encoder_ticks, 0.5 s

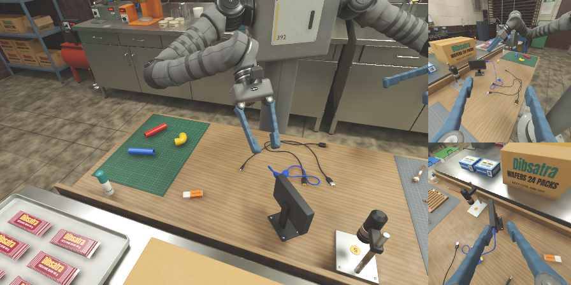R joints 49 54 -44 125 -164 96 14, 592 -238 219, 69 14 -71, 21 -98 2, 36. L joints 29 60 -22 109 -76 79 -92, 476 192 268, 8 -94 -33, -99 -3 -15, 124. Camera 1023 -388 608, -77 4 -64, 10 99 -6
2607,2657,1551,3467,178,3136,2209,36,2383,2731,1797,3283,1188,2947,1004,124

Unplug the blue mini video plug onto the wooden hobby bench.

2644,2626,1461,3413,206,3118,2219,36,2382,2731,1798,3283,1188,2946,1003,124
